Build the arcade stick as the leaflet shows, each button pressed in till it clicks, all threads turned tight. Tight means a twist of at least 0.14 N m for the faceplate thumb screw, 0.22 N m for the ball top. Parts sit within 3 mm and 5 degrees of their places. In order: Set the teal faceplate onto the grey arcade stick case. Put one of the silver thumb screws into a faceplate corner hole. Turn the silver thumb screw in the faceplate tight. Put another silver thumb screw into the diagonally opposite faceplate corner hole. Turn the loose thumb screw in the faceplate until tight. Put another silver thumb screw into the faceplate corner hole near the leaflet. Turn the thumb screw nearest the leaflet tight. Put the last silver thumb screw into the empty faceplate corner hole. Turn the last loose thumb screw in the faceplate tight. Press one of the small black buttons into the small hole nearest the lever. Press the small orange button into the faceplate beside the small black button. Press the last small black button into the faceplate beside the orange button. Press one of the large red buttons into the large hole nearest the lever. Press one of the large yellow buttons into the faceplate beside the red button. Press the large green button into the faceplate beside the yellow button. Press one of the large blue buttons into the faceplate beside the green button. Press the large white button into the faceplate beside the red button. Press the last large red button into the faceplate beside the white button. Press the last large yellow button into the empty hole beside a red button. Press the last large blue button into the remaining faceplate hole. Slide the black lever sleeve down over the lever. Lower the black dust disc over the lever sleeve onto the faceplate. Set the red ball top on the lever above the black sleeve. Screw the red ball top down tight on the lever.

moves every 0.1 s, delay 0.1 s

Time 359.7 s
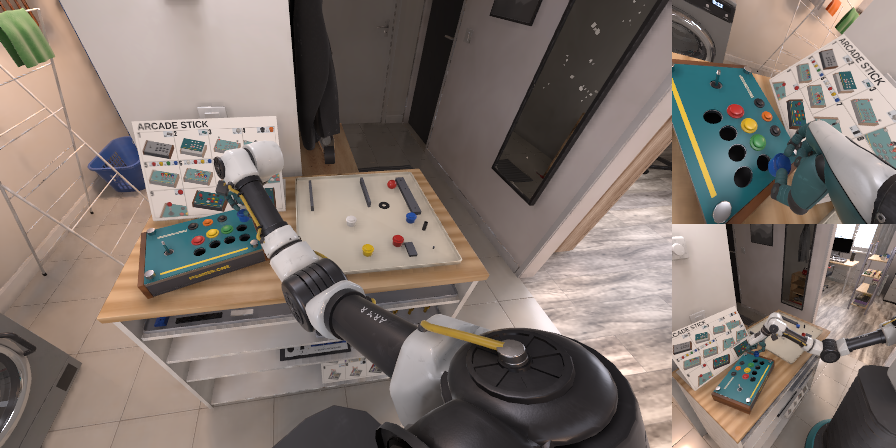C543 R437626393500600499418501558009t517530606i518565608m506544567r490542560l479541554e492601314 E462542

hold
hold
R500509499
R500517499
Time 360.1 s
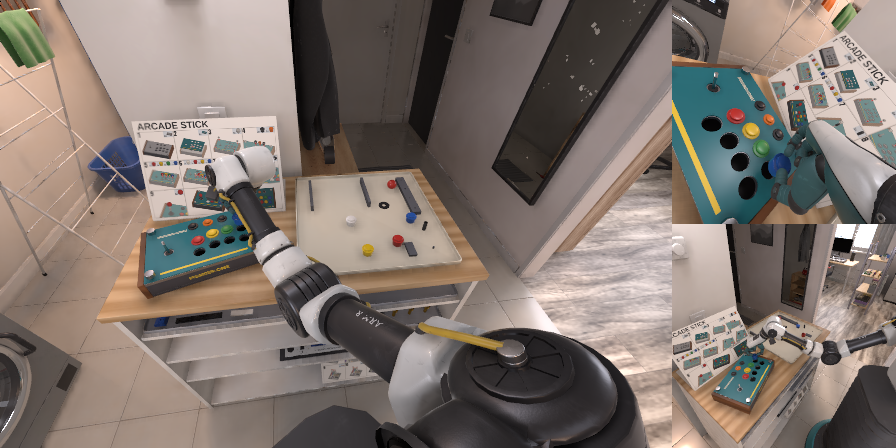C543 R434627393500600500420500560009t517530606i518565608m506544568r490542560l479541554e491601313 E462542

R500520498
R500513499
R500506498
Rt500503499
